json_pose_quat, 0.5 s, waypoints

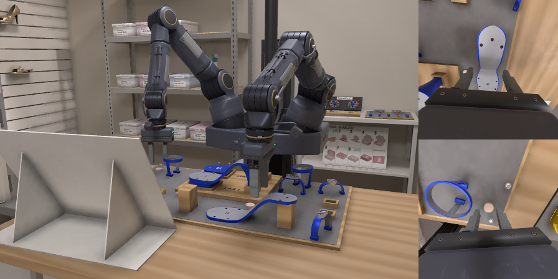R 377 -308 829, 0 0 -100, 30 -95 0, 37. L 658 156 877, 0 0 -100, 100 0 0, 67. Base. Camera 1524 409 1199, -89 -40 -22, -40 91 -2
{"right": {"position": [0.377, -0.308, 0.829], "rotation": [0.000, 0.989, 0.150, -0.001], "gripper": 0.037}, "left": {"position": [0.658, 0.156, 0.877], "rotation": [0.002, -0.707, -0.707, 0.000], "gripper": 0.067}, "base": [0.000, 0.000, 0.000]}

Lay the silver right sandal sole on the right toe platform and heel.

{"right": {"position": [0.377, -0.308, 0.830]}, "left": {"position": [0.659, 0.155, 0.823], "rotation": [-0.002, -0.707, -0.707, -0.001]}}
